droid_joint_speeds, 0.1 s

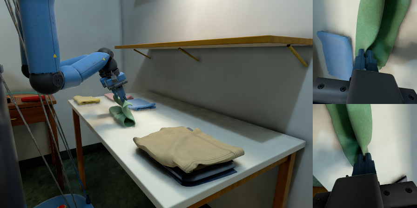R joints -35 -8 117 -12 -91 -49, 405 -42 127, 36 1 -93, 92 -15 36, 4. L joints -19 -12 118 -3 -82 -82, 435 107 117, 41 -8 -91, -89 16 -42, 6. Torso joints 746. Base. Camera 16 -956 350, 52 82 -25, 84 -54 0

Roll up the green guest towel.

[-0.24, -0.24, 0.13, -0.18, 0.30, 0.27, 0.99, -0.11, -0.30, 0.15, -0.17, 0.36, 0.10, 0.92, 0.000, 0.000, 0.000, 0.00]
